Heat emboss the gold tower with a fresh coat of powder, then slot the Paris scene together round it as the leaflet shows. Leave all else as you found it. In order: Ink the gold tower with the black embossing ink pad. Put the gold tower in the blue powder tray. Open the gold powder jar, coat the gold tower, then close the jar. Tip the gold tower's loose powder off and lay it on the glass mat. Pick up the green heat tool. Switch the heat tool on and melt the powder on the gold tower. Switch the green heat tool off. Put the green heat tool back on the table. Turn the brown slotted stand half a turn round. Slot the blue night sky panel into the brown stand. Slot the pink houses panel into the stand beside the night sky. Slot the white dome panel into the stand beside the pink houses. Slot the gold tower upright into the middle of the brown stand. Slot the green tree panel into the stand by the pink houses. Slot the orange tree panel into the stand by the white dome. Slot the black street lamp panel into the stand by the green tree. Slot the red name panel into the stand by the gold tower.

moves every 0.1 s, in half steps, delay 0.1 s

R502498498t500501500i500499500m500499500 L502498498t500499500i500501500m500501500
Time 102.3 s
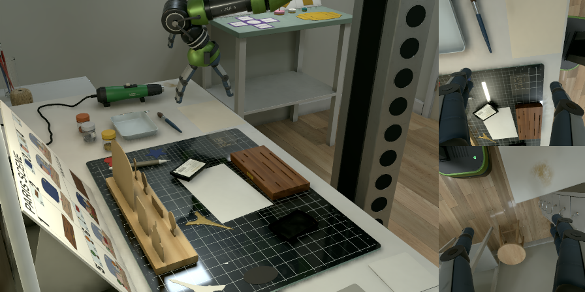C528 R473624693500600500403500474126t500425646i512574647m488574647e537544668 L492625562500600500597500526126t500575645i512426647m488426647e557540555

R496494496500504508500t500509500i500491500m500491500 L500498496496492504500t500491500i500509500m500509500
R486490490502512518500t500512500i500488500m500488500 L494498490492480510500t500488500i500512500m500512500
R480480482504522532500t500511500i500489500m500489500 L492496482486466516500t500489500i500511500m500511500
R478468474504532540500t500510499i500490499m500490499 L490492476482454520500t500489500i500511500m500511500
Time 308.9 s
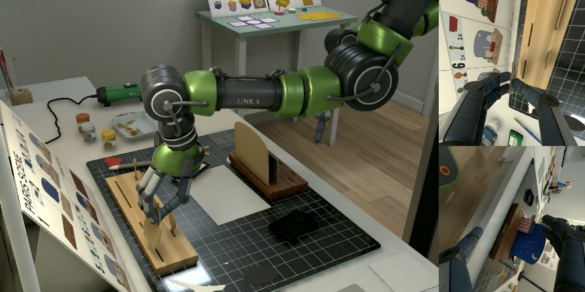C528 R568632527469555422492417445100t500441646i512558647m488558647e663563587 L475626427461590482579543544000t500507646i512491646m488493647e565570449

L518370518494496546500
L528386538498496538500
L543418568502496526500
L559450597506498516500
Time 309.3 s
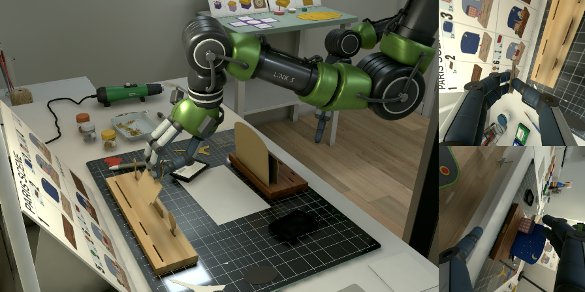C528 R568632527469555422492417445100t500441646i512558647m488558647e663563587 L477604431440577478564563544000t500507646i512491647m488493647e578576453

L571476615510498510500
L577492625512498506500
L579498627514498504500
L581500629514500502500
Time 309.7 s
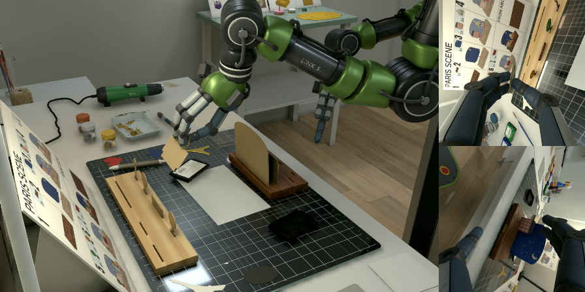C528 R568632527469555422492417445100t500441646i512558647m488558647e663563587 L489600451436574481560564548000t500507646i512491647m488493647e592579458

L581500627516500500500
L581500629516502500500
L579500629514502496500
L579500629514502494500
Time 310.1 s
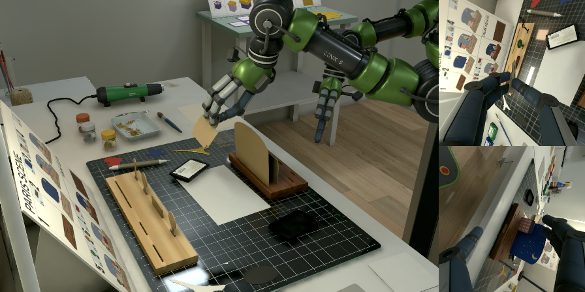C528 R568632527469555422492417445100t500441646i512558647m488558647e663563587 L502600473435575487559560554000t500507646i512491647m488493647e605580459

L577500629510502490500
L579502629508504486500
L577502629504506482500
L575506627500506480500
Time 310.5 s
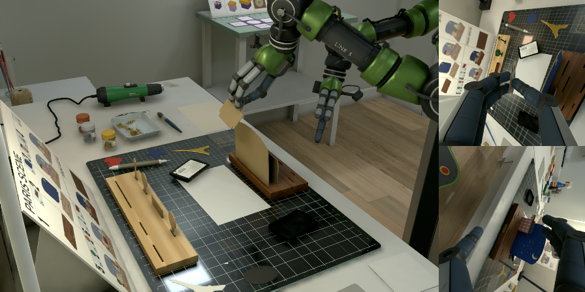C528 R568632527469555422492417445100t500441646i512558647m488558647e663563587 L516600496440579491563554556000t500507646i512491647m488493647e610580458

L567522617492508478500
L555546601486508478500t500494498i500505498m500504499
L533580570480508478500
L512608540478508478500
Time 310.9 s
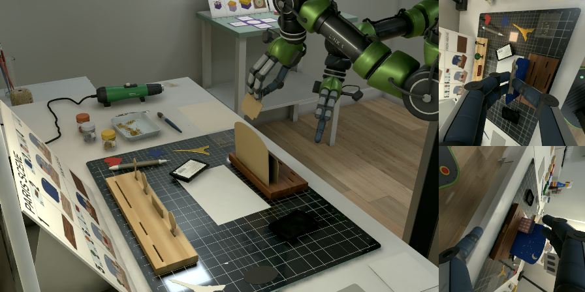C528 R568632527469555422492417445100t500441646i512558647m488558647e663563587 L527605515449586489571549551000t500507646i512491646m488493647e605580460

L496626514480508482500
L488624500484506486500
L488604494490504490500
L488574492494502494500
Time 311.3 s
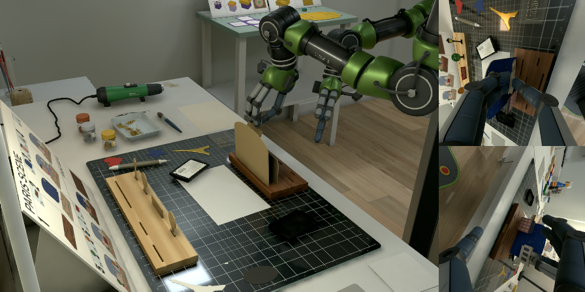C528 R568632527469555422492417445100t500441646i512558647m488558647e663563587 L527626518458589480578546542000t500507646i512491646m488493648e601580465

L494542494
hold
hold
hold
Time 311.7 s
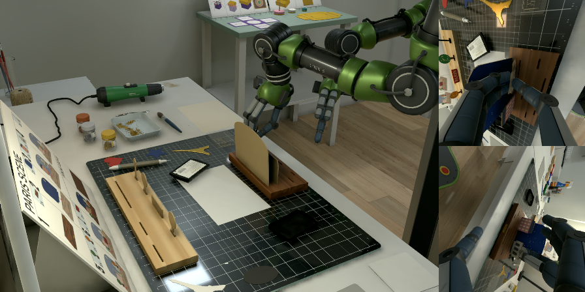C528 R568632527469555422492417445100t500441646i512558647m488558647e663563587 L525633517460589479579546541000t500507646i512491646m488493648e599580466

L504502500500504500500
L506506502498508498500m500505497
L508510504496512498500
L506510504496512498500
L504506502
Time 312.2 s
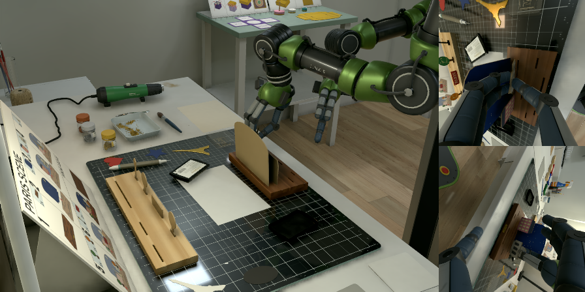C528 R568632527469555422492417445100t500441646i512558647m488558647e663563587 L526634518460589480581545537000t500507646i512491646m488493647e599580466

hold
L502500500
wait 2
L502498498502502500500
L504498498504502502500
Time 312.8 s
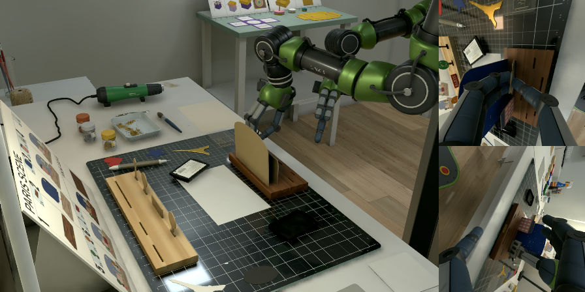C528 R568632527469555422492417445100t500441646i512558647m488558647e663563587 L527635518459589480582545534000t500507646i512491646m488493647e599580466

hold
hold
hold
L502500500
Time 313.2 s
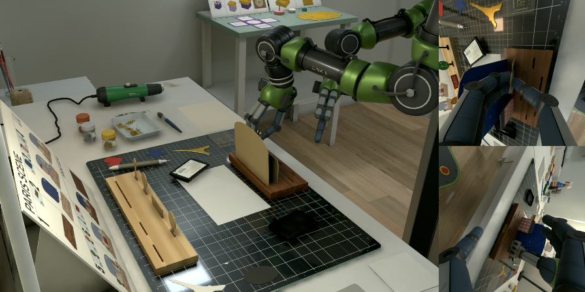C528 R568632527469555422492417445100t500441646i512558647m488558647e663563587 L527635518458589482582545534000t500507646i512491646m488493647e600580465

L502502500
L502506500502500500500
L500506498
L496506496t500494497m500504499
L492502494
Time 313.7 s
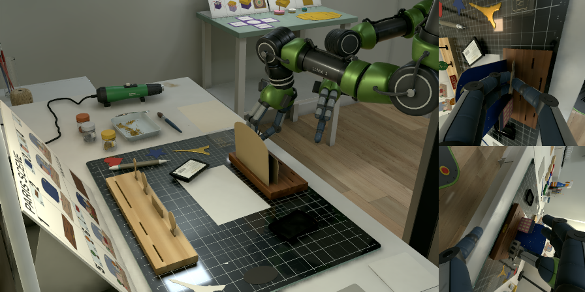C528 R568632527469555422492417445100t500441646i512558647m488558647e663563587 L527636518458589482582545534000t500507646i512491646m488493647e600580465

L490500494
L490498494
L490500492
L488502492
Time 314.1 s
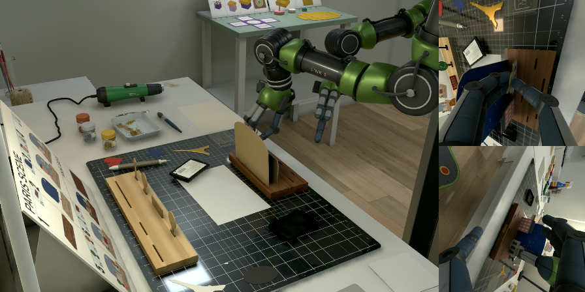C528 R568632527469555422492417445100t500441646i512558647m488558647e663563587 L526636517458589483582545534000t500507645i512491646m488493647e600580465

L488502492
L490504494
L494506496
hold
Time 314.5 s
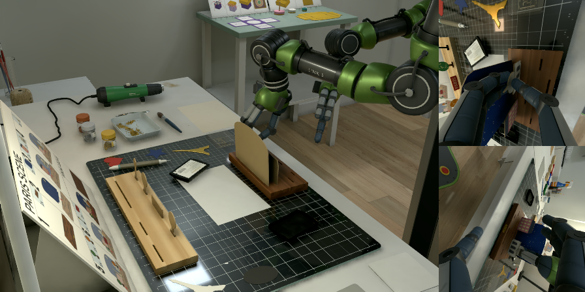C528 R568632527469555422492417445100t500441646i512558647m488558647e663563587 L523637516459589483582545534000t500507645i512491647m488492647e599580465

hold
L500500498
hold
Lt500495498i500507497m500505498
R498498502500502498500t500503500i500496500m500497500 Lt500496499i500505498m500504499
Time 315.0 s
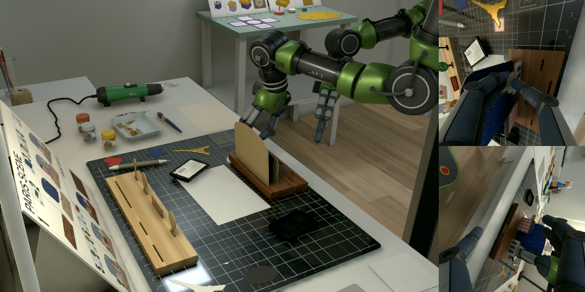C528 R568632527469555422492417445100t500441646i512558647m488558647e663563587 L523637516458589483582545534000t500507645i512490647m488492647e599580466

R488496514498512492500t500511500i500488500m500489500 Lt500499499i500502499m500501499
R474494530498526484500 Lt500501500i500499500m500499500
R452492550496542476500t500511499i500488498m500489499 L500498498t500502500i500498500m500498500
R429490561496552470500t500511493i500488491m500489493 L500494498t500503500i500497500m500497500
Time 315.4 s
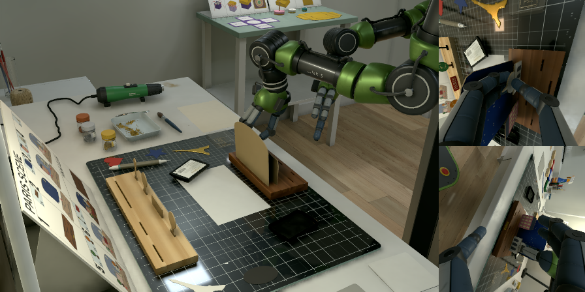C528 R566632529466555424486417446084t500449646i512549647m488550647e663563583 L523637516458589483582545534000t500508645i512490647m488491648e599580466

R411488569494556466500t500512489i500488487m500488489 L502482500t500505500i500496500m500496500
R401486571494558464500t500512485i500488486m500487485 L506468502t500507500i500495500m500494499
R397486573494560462500t500511489i500489491m500489489 L510448504500500502500t500505500i500498500m500496499
R397488573494560462500t500511494i500489496m500490494 L510434504502500502500
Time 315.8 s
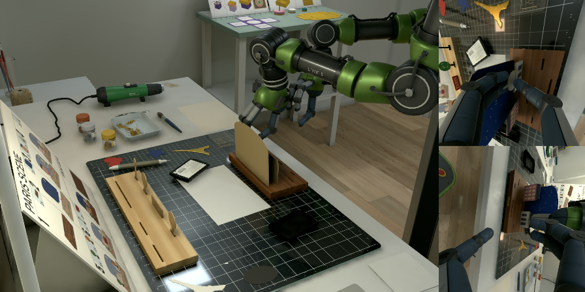C528 R552630541455561435454421459054t500464636i512534635m488535636e655569569 L523635516458589483582545534009t500513645i512486647m488487647e599580466

R403488565494560462500t500510498i500490499m500490498 L510430504502498502500
R413490553494560464500t500512500i500489500m500488500 L506432502504496502500
R434490535494560464500t500503498i500498499m500498499 L504442500506490500500
R454494520494560464500t500509495i500493497m500494497 L502450500510482496500
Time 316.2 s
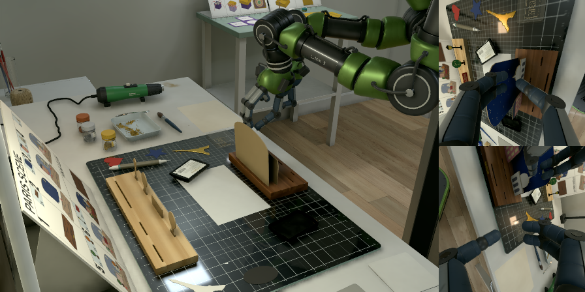C528 R535628553448570450427434483029t500476630i512521631m488522631e636577566 L525624517457589484582546536013t500515645i512485647m488485647e600580465

R468496506492560464500t500502500i500499500m500498500 L502458498512474494500
R470496500492560464500t500508497i500494498m500494498 L502464498512468492500
R456496498492562466500t500500503i500499502m500499502 L502470496512466490500
R440498497492562466500t500503499i500497499m500498499 L504474494512464488500
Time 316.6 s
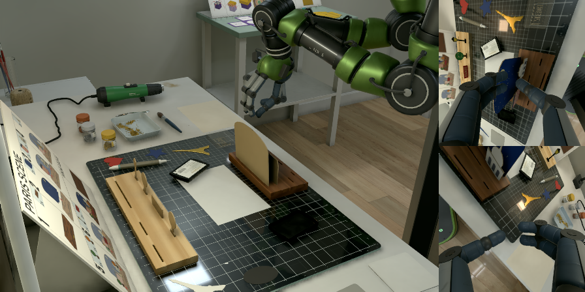C528 R527628555449579466414452515018t500483628i512517630m488518629e626579568 L525616517462591484577541549013t500515645i512485647m488485647e598580466

R426504491494560466500t500508496i500493498m500493498 L508478490512464488500
R420508485494558464500t500501500i500499500m500499500 L512482484512464488500
R420516471492558462500t500497503i500502502m500501502 L518486480514466488500
R422522463492558460500i500504502 L520488476514466490500
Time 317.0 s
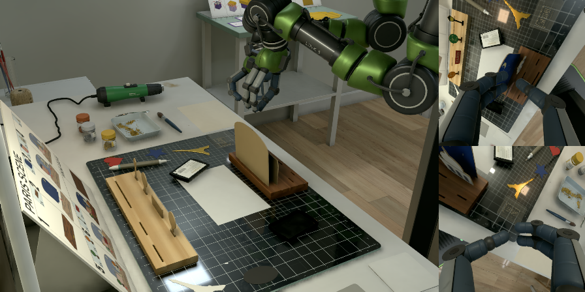C528 R515629554457588480417471548007t500489626i512512628m488513628e611580569 L526612515472595484567531567013t500515645i512485647m488485647e597580466

R424528455492558460500 L520488476514466492500
R424530453492558462500 L520488476514464492500
R424532451492560464500 L520488476514464492500
R424532453494560464500 L520490476514464490500
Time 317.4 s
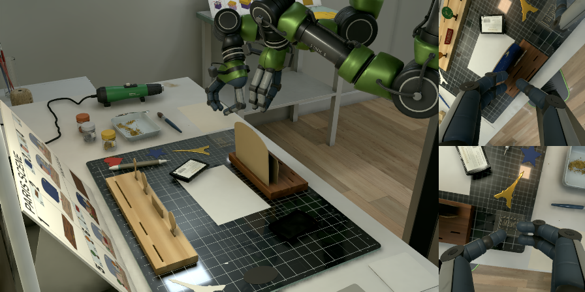C528 R502634548474596488434491575016t500483630i512516630m488516631e591578569 L529610512480597487553522582013t500515645i512485647m488485647e601580463

R424534453494560464500 L520490478514466490500
R426534455494558466500 L518490478514466492500
R438540461494550472500 L518492480512470492500
R452546472494540478500 L516492482510474494500
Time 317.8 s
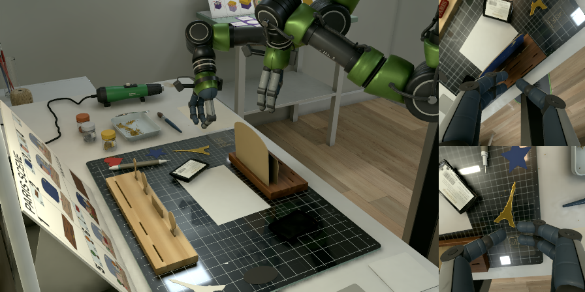C528 R489640539493599491465506593016t500483630i512516630m488516631e572572567 L532608508488599492535511593013t500515645i512485647m488485647e606580460

R472552484496524488500 L512494490506484496500
R486550492498512494500 L506496496
R498534498500504500500
hold
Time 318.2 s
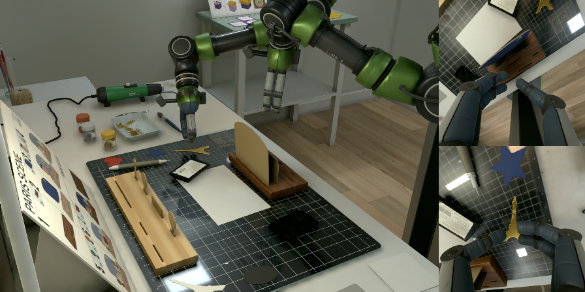C528 R483648535502599490483511598016t500483630i512516630m488516631e559565565 L534607506492600496524506597013t500515645i512485647m488485647e609580458

hold
hold
hold
hold
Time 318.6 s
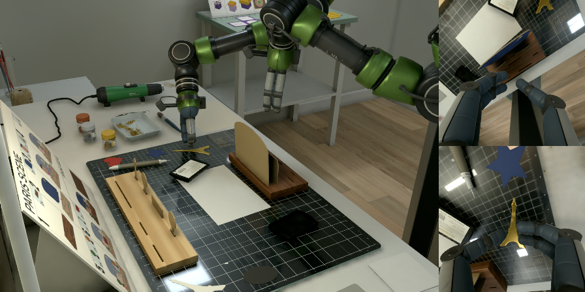C528 R483651535502599490484511598016t500483630i512516630m488516631e559565565 L534607506492600496524506597013t500515645i512485647m488485647e609580458

R500506502
R500512502
R500518502
R500518500
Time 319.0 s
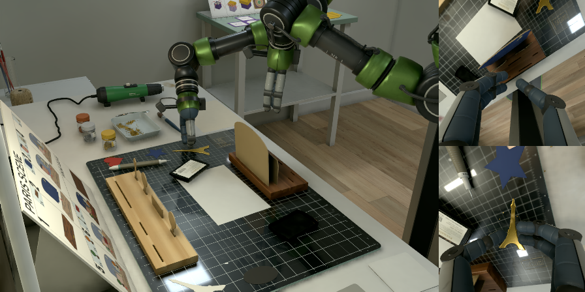C528 R482652536502599490483511598016t500483630i512516630m488516631e558564565 L534607506492600496524506597013t500515645i512485647m488485647e609580458

R502516500
R502510500
hold
hold
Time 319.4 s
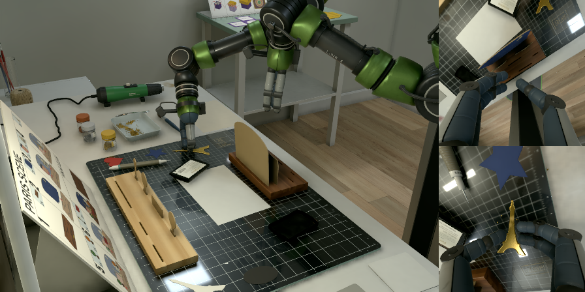C528 R482655536502599490483511598016t500483630i512516630m488516631e556562565 L534607506492600496524506597013t500515645i512485647m488485647e609580458

hold
hold
hold
hold
R504500500
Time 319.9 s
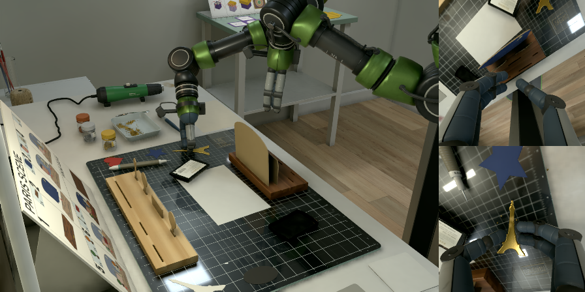C528 R482655536502599490483511598016t500483630i512516630m488516631e555562565 L534607506492600496524506597013t500515645i512485647m488485647e609580458

hold
hold
hold
hold
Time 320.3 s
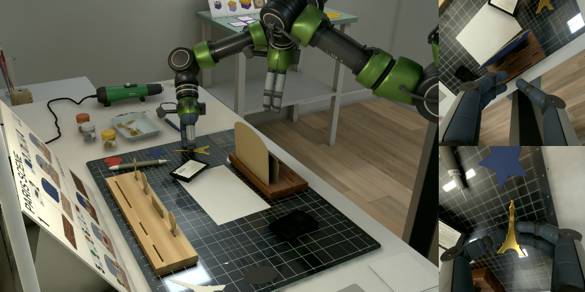C528 R482655536502599490483511598016t500483630i512516630m488516631e556562565 L534607506492600496524506597013t500515645i512485647m488485647e609580458

hold
R502500500
R502502500
R502504500
R502506498
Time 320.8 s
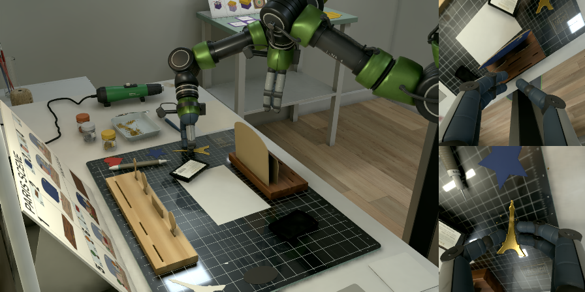C528 R482655536502599490483511598016t500483630i512516630m488516631e555562565 L534607506492600496524506597013t500515645i512485647m488485647e609580458

hold
hold
R504502500i500501501
Ri500501502
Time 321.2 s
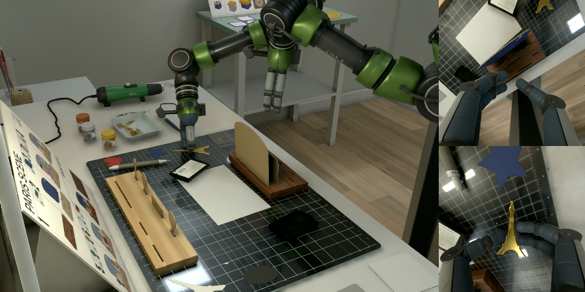C528 R482656536502599490484510598015t500483630i512515630m488515630e555562565 L534607506492600496524506597013t500515645i512485647m488485647e609580458

Rm500501502
hold
Ri500502502
Rm500502502
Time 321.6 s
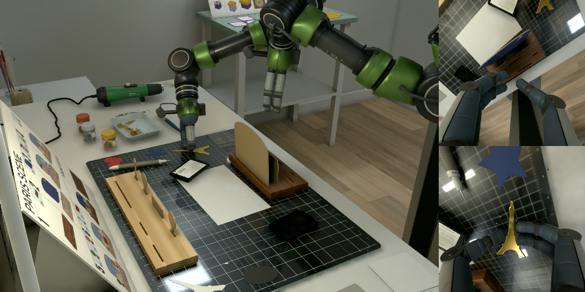C528 R482656536501599490484510598015t500483630i512515630m488515630e555562565 L534607506492600496524506597013t500515645i512485647m488485647e609580458

hold
hold
Rt500504500i500498502m500498502
R504500500t500505500i500496501m500496501
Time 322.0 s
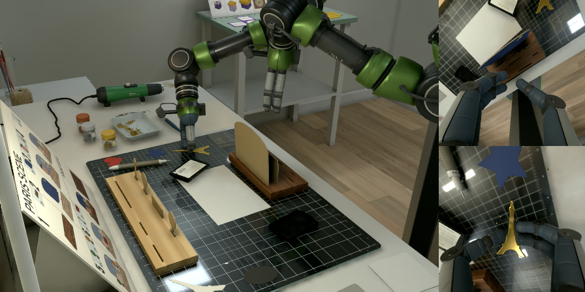C528 R482655536501599490484510598015t500483630i512515630m488515630e555562565 L534607506492600496524506597013t500515645i512485647m488485647e609580458

Rt500505499i500495500m500495500
Rt500505500i500495500m500495500
Rt500505500i500495500m500495500
Rt500505500i500495500m500495500
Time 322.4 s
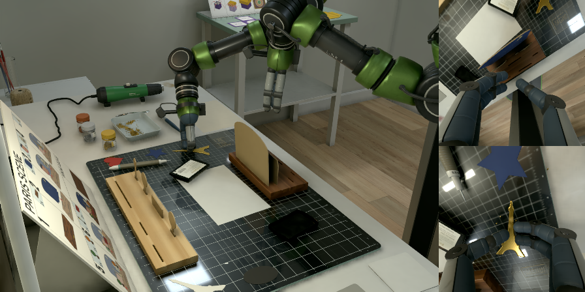C528 R482656536502599490483510598005t500488629i512510630m488511630e555562565 L534607506492600496524506597013t500515645i512485647m488485647e609580458

Rt500501499i500500499m500499500
Rt500503497i500498498m500498498
Rt500504497m500497498
R502502498i500497499
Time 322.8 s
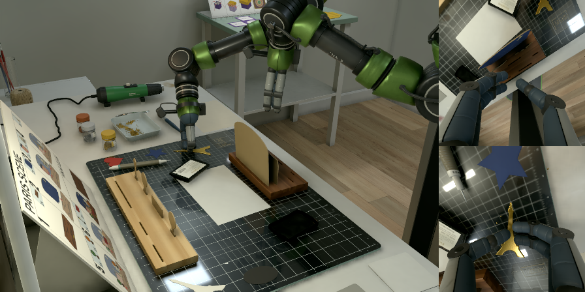C528 R482655536502599490483511598004t500489630i512509631m488510631e555562565 L534607506492600496524506597013t500515645i512485647m488485647e609580458

hold
hold
hold
hold
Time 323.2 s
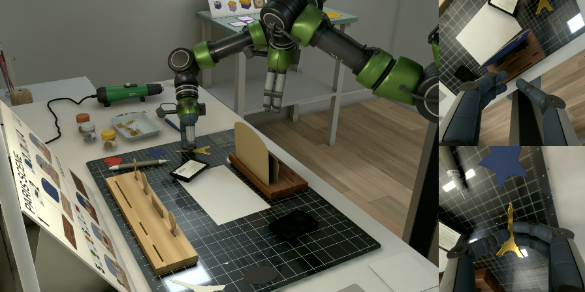C528 R482656536502599490484511598003t500489630i512509630m488510631e555562565 L534607506492600496524506597013t500515645i512485647m488485647e609580458

R502494500
R502488500
R502482500
R504478500
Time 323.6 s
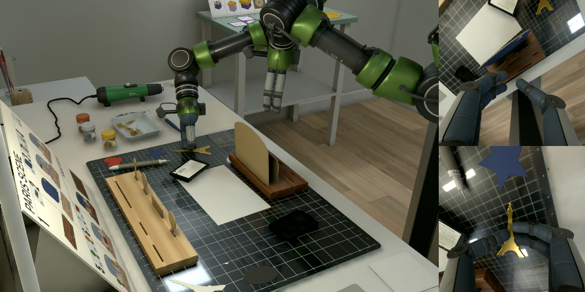C528 R482655536502599490483511598003t500489630i512509631m488510631e555562565 L534607506492600496524506597013t500515645i512485647m488485647e609580458

R502474500
R504472500
R502480500
hold
